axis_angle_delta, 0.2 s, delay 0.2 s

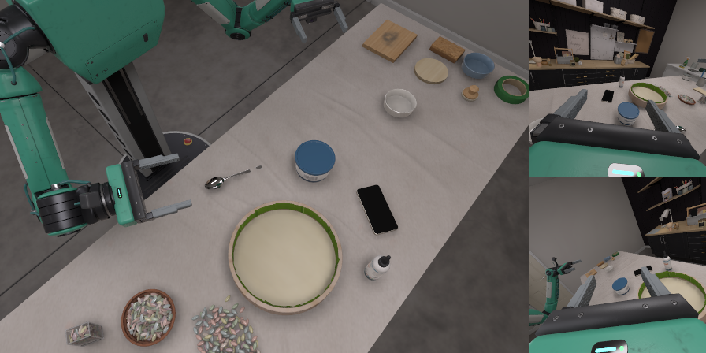R 629 -190 367, 45 89 -9, 84 -46 -28, 84. L 534 395 308, 87 -48 -15, -49 -87 -3, 110. Camera 968 -314 976, -32 35 -88, 73 68 0

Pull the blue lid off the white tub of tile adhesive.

right position: 0.0 6.7 -5.5; rotation: 0.43 0.86 -0.28 16.9; gripper: 6.9
left position: 3.4 -2.2 -5.6; rotation: 0.22 0.21 -0.95 11.9
